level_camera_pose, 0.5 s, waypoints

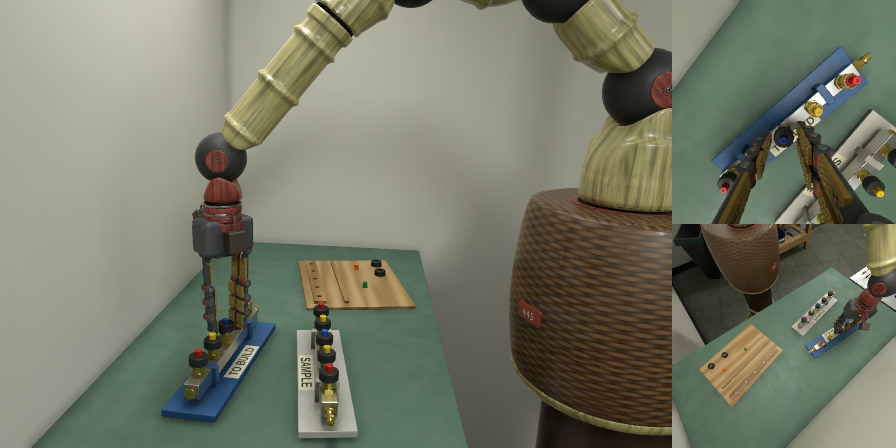R -179 399 910, 1 100 0, 74 -1 67, 36. Base. Camera 1333, 1 24 97, 100 -3 0
R455600478501600500574499567036 B500500500

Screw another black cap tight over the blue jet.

R455600478500600500525500597036 B500499500
